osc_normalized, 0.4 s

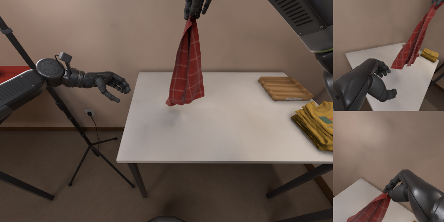R 582 -62 1249, 39 18 -90, 90 11 41, 0, tips 9 53 120, 21 46 124, 4 63 123, -13 52 122, -27 54 109. L 537 172 1002, -30 -70 -64, -91 42 -4, 50, tips 15 -14 124, 21 -79 125, 4 -79 126, -12 -80 122, -28 -82 109. Base. Head 0 42. Camera 111 1 1349, 69 0 -72, 0 -100 0

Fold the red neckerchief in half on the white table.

[0.061, -0.042, 0.212, 0.013, -0.022, -0.014, 1.00, 0.000, 0.000, 0.000, 0.000, 0.000, 0.000, 0.000, 0.000, 0.000, 0.000, 0.000, 0.000, 0.000, 0.000, 0.000, 0.039, -0.096, 0.000, -0.094, 0.050, -0.037, -0.04, 0.000, 0.000, 0.000, 0.000, 0.000, 0.000, 0.000, 0.000, 0.000, 0.000, 0.000, 0.000, 0.000, 0.000, 0.000, 0.000, 0.000, 0.000, 0.000, 0.000]
